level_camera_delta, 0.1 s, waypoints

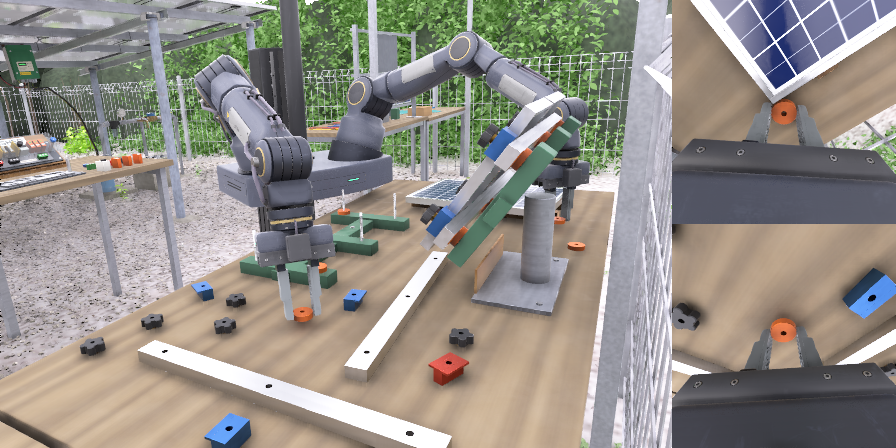R -68 333 678, 7 97 -25, 96 0 27, 30. L 479 330 1073, 0 100 0, 96 0 26, 31. Base. Camera 362, -2 29 96, 100 5 0

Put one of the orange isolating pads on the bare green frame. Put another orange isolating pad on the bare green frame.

R464457579500499500470 L477410505500499500470 B500501500
